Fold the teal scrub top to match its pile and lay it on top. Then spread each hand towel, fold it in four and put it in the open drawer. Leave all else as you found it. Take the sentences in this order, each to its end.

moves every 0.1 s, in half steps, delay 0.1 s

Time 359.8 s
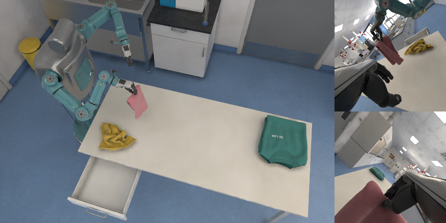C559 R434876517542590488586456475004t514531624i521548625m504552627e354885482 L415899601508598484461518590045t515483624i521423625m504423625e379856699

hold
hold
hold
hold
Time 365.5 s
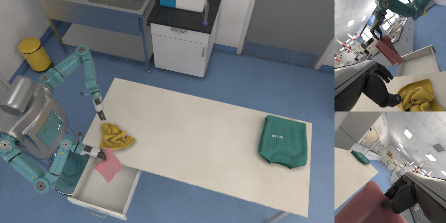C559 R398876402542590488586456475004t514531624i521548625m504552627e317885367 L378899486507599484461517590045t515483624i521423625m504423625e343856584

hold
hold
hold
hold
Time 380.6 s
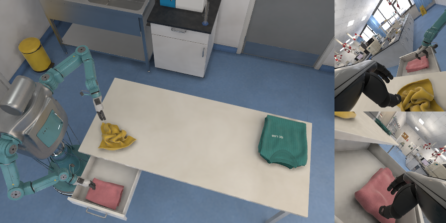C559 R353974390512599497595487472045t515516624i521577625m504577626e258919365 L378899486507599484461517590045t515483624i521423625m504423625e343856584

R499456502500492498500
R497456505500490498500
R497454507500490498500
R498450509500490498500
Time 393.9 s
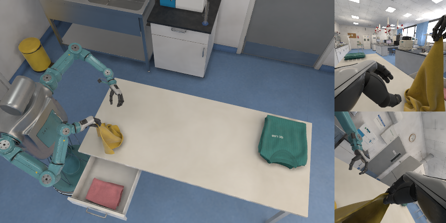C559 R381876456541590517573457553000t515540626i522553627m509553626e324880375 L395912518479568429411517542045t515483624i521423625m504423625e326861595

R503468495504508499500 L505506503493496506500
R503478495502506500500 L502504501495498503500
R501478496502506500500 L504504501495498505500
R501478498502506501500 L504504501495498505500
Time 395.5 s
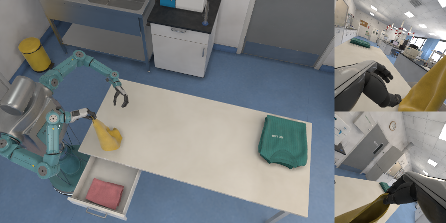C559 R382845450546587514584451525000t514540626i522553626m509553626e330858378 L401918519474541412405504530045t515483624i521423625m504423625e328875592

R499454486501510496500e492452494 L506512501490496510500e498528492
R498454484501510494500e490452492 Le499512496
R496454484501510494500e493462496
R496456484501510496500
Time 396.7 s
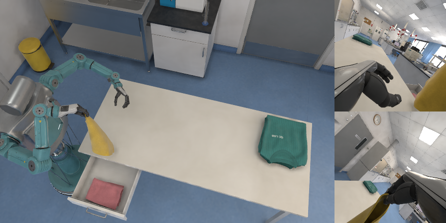C559 R381818439557582504582443506000t514540626i522553626m509553626e326837377 L402919519474534410404500528045t515483624i521423625m504423625e327881590

hold
hold
R500500500
hold
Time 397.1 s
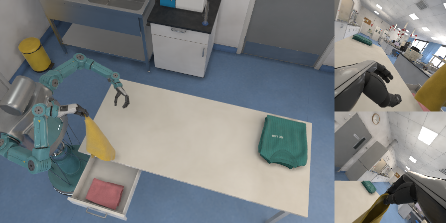C559 R381818439557582504582443505000t514540626i522553626m509553626e326837378 L402919519474534410404500528045t515483624i521423625m504423625e327881590

hold
hold
hold
hold
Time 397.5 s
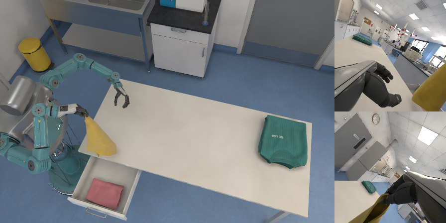C559 R381818439557582504582443505000t514540626i522553626m509553626e326837378 L402919519474534410404500528045t515483624i521423625m504423625e327881590

hold
hold
B500502500
B499507499
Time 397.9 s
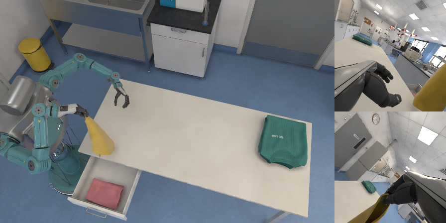C559 R381818439557582504582443505000t514540626i522553626m509553626e326837378 L402919519474534410404500528045t515483624i521423625m504423625e327881590

B497514498
B496521497
B495527496
B494534495
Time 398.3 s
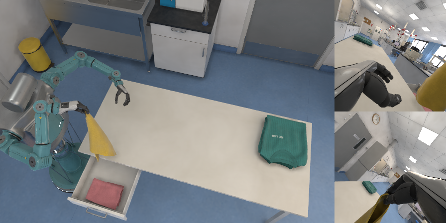C559 R381818445557582504582443505000t514540626i522553626m509553626e326837383 L403919525473534410404500528045t515483624i521423625m504423625e328881595

B493540494
B492546493
B491551492
B491555491
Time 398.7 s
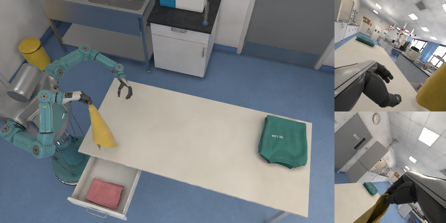C559 R384818464557582503582443503000t514540626i522553626m509553626e327837404 L407919544471534411405500530045t515483624i521423625m504423625e334881617

B490559490
B489563490
B489566490
B488568490
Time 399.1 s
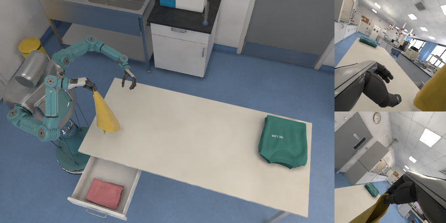C559 R387818488557582501582443500000t514540626i522553626m509553626e328837430 L413919567469534411406500533045t515483624i521423625m504423625e342881642

B488569489
B488570489
B488570489
B488570490
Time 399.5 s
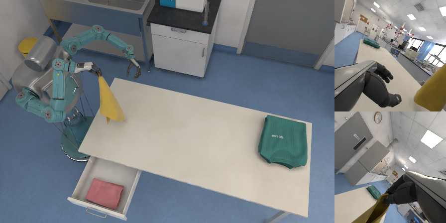C559 R392818515557582499582443498000t514540626i522553626m509553626e331837459 L420919593466534413407500537045t515483624i521423625m504423625e352881670

B488568490
B489566490
B489563490
B490560490
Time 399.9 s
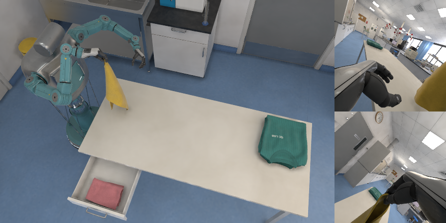C559 R396818538557582497582443496000t514540626i522553626m509553626e334837480 L427919615463534414408500539045t515483624i521423625m504423625e360881691

B490555491
B491551492
B492546493
B493540494
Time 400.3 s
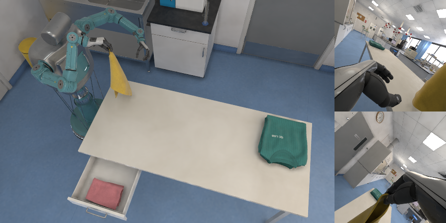C559 R401818561557582495582443493000t514540626i522553626m509553626e338837508 L434919637461534415409500542045t515483624i521423625m504423625e371881718

B494534495
B495528496
B496521497
B498514498
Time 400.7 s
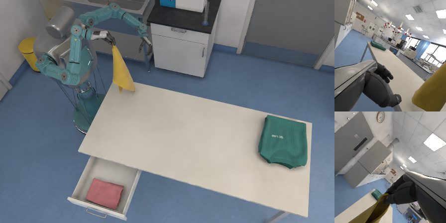C559 R404818572557582495581443492000t514540626i522553626m509553626e340837520 L438919648460534415410500543045t515483624i521423625m504423625e375881729

B499507499
B499504497
B499508490
B498516480
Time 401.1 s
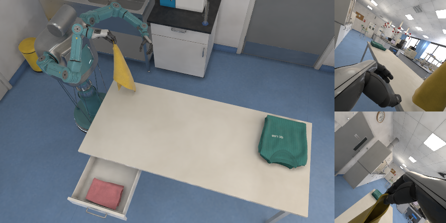C559 R404818572557582494581443491000t514540626i522553626m509553626e339837522 L439919648458534416410500544045t515483624i521423625m504423625e378881731

B497526470
B496534460
B496542452
B496548444
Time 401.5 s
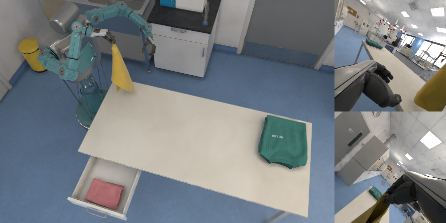C559 R403818574556582488580442482000t513540626i522553626m509553626e333837531 L446919644449534421416500554045t515483624i521423625m504423625e395881734

B495553438
B495558432
B495562427
B495565423
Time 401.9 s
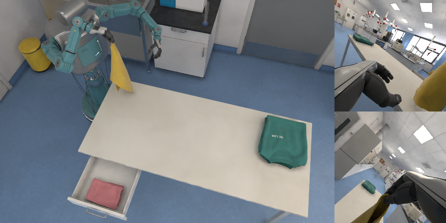C559 R400818576552582476574442466000t513540626i522552626m509554626e323837548 L457919637434534433429500570045t515483624i521423625m504423625e426881734

B495567422
B496568421
Rm496485492 B496567421
B496566423
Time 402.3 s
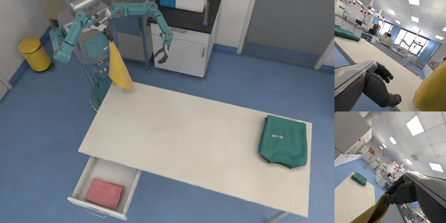C559 R399818579545582464564442449000t513540626i522552626m509554626e317837571 L469919624420534451448500585045t515483624i521423625m504423625e461881727

B495563426
B495559430
B495555435
B496550442
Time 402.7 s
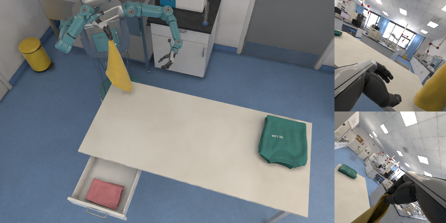C559 R398818582537582456553442438000t512540626i522552626m509554626e316837587 L475919613412534467465500594045t515483624i521423625m504423625e484881717

B496543449
B497536457
B497528466
B497520476
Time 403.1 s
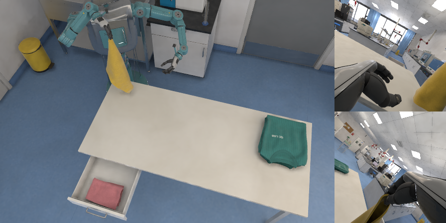C559 R398818584531582451543442430000t512540626i522552626m509554627e317837602 L478919603408534481480500598045t515483624i521423625m504423625e504881703

B498512486
B500505494
B501508494
B502518486
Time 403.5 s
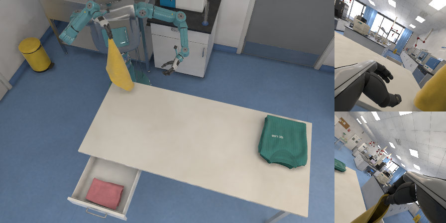C559 R397818584529582450540442429000t512540626i522552626m509554627e319837607 L479919600407534485484500599045t515483624i521423625m504423625e511881698

B504530476
B506541467
B508550460
B509557454
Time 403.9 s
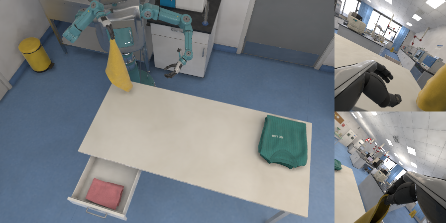C559 R402818583525582448534442426000t512540626i521552626m510554627e324837611 L485919592406534492491500600045t515483624i521423625m504423625e521881690

B510561450
B510563449
B511564449
B511562450
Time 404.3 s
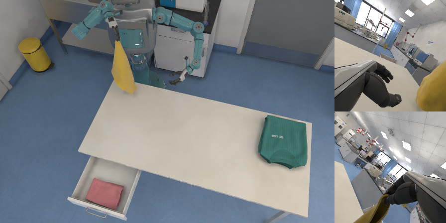C559 R411818580516582445523442421000t512540626i521552626m510554627e337837619 L494919576406534506506500600045t515483624i521423625m504423625e544881668

B510557453
B508551458
B506543464
B505534472
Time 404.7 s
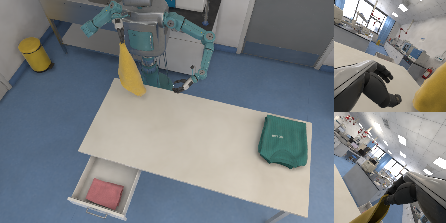C559 R420818574508582443511443419000t511540626i521552626m510554627e354837625 L501919559408534520521500598045t515483624i521423625m504423625e566881638

B503523481
B502512490
hold
hold
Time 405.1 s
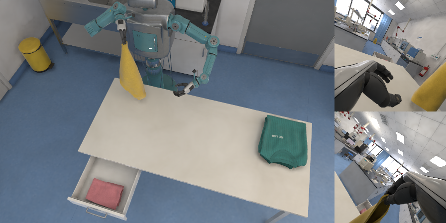C559 R421818573506582443508443418000t511540626i521552626m510554627e358837626 L502919554409534524525500597045t515483624i521423625m504423625e570881631

hold
hold
hold
hold
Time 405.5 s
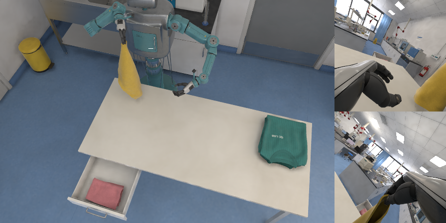C559 R421818573506582443508443419000t511540626i521552626m510554627e358837626 L502919554409534523525500597045t515483624i521423625m504423625e570881631

hold
hold
hold
hold
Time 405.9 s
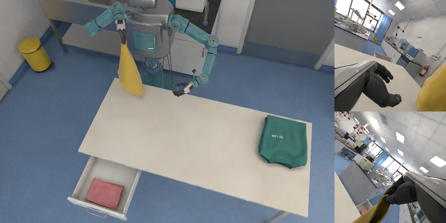C559 R421818573506582443508443419000t511540626i521552626m510554627e358837626 L502919554409534523525500597045t515483624i521423625m504423625e570881631

hold
hold
hold
hold
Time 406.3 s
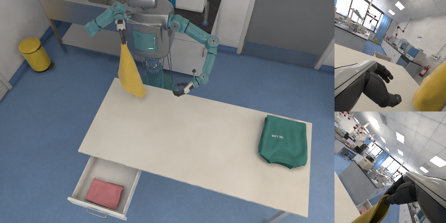C559 R421818573506582443508443419000t511540626i521552626m510554627e358837626 L502919554409534524525500597045t515483624i521423625m504423625e570881631

hold
hold
hold
hold
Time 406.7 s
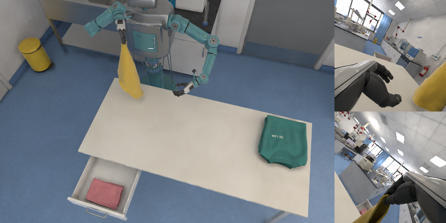C559 R421818573506582443508443419000t511540626i521552626m510554627e358837626 L502919554409534523525500597045t515483624i521423625m504423625e570881631

hold
hold
hold
hold
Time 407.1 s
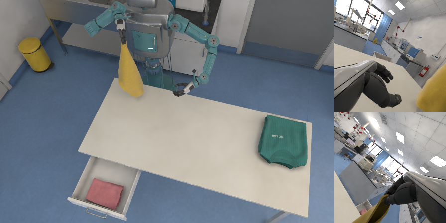C559 R421818573506582443508443419000t511540626i521552626m510554627e358837626 L502919554409534523525500597045t515483624i521423625m504423625e570881631

hold
hold
hold
hold
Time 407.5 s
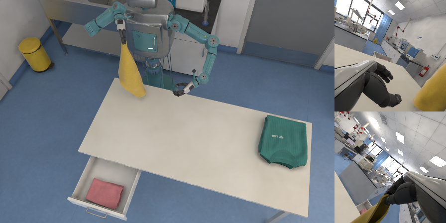C559 R421818573506582443508443419000t511540626i521552626m510554627e358837626 L502919554409534524525500597045t515483624i521423625m504423625e570881631

hold
hold
hold
hold
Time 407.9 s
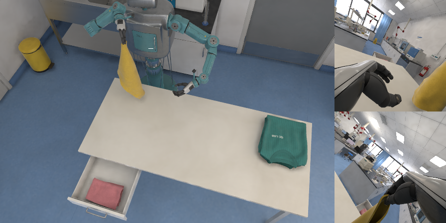C559 R421818573506582443508443419000t511540626i521552626m510554627e358837626 L502919554409534524525500597045t515483624i521423625m504423625e570881631

hold
hold
hold
hold
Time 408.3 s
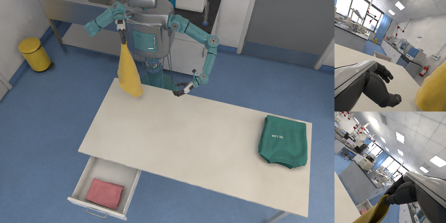C559 R421818573506582443508443419000t511540626i521552626m510554627e358837626 L502919554409534524525500597045t515483624i521423625m504423625e570881631

hold
hold
hold
hold
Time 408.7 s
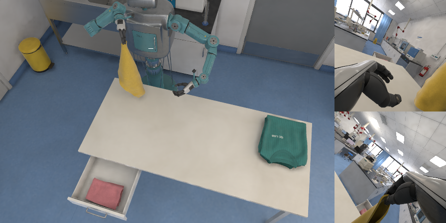C559 R421818573506582443508443419000t511540626i521552626m510554627e358837626 L502919554409534524525500597045t515483624i521423625m504423625e570881631

hold
hold
hold
hold
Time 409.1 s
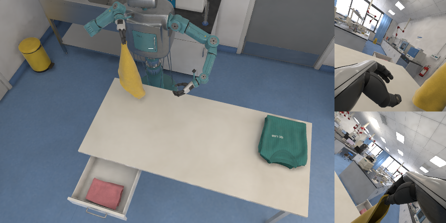C559 R421818573506582443508443419000t511540626i521552626m510554627e358837626 L502919554409534524525500597045t515483624i521423625m504423625e570881631

hold
hold
hold
hold
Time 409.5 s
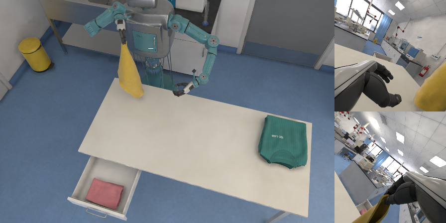C559 R421818573506582443508443419000t511540626i521552626m510554627e358837626 L502919554409534524525500597045t515483624i521423625m504423625e570881631

hold
hold
hold
hold
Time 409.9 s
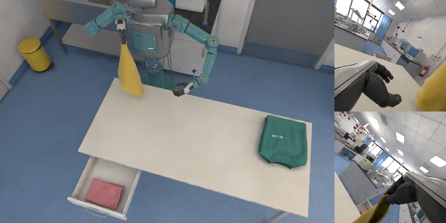C559 R421818573506582443508443419000t511540626i521552626m510554627e358837626 L502919554409534523525500597045t515483624i521423625m504423625e570881631

hold
hold
hold
hold
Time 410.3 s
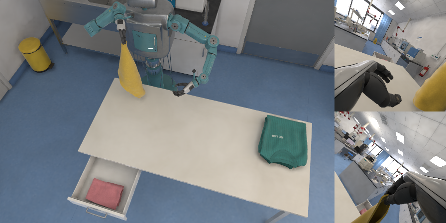C559 R421818573506582443508443419000t511540626i521552626m510554627e358837626 L502919554409534524525500597045t515483624i521423625m504423625e570881631

hold
hold
hold
hold
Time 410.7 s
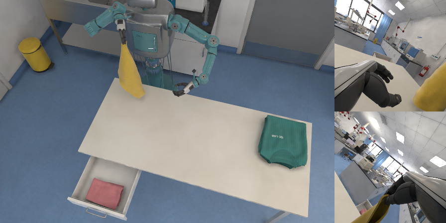C559 R421818573506582443508443419000t511540626i521552626m510554627e358837626 L502919554409534524525500597045t515483624i521423625m504423625e570881631

hold
hold
hold
hold
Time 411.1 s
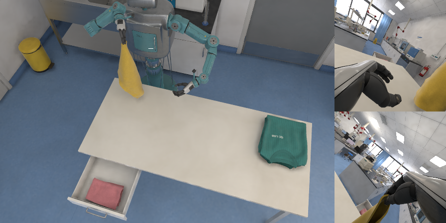C559 R421818573506582443508443419000t511540626i521552626m510554627e358837626 L502919554409534523525500597045t515483624i521423625m504423625e570881631

hold
hold
hold
hold
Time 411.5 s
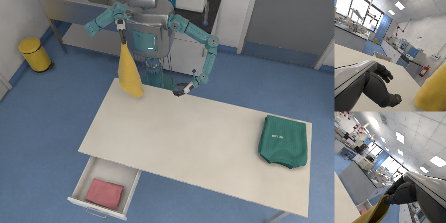C559 R421818573506582443508443419000t511540626i521552626m510554627e358837626 L502919554409534524525500597045t515483624i521423625m504423625e570881631

hold
hold
hold
hold
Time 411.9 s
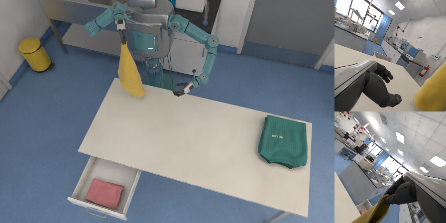C559 R421818573506582443508443419000t511540626i521552626m510554627e358837626 L502919554409534524525500597045t515483624i521423625m504423625e570881631

hold
hold
hold
hold
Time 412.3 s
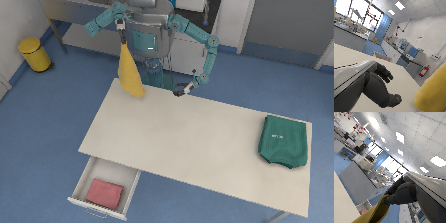C559 R421818573506582443508443419000t511540626i521552626m510554627e358837626 L502919554409534524525500597045t515483624i521423625m504423625e570881631

hold
hold
hold
hold
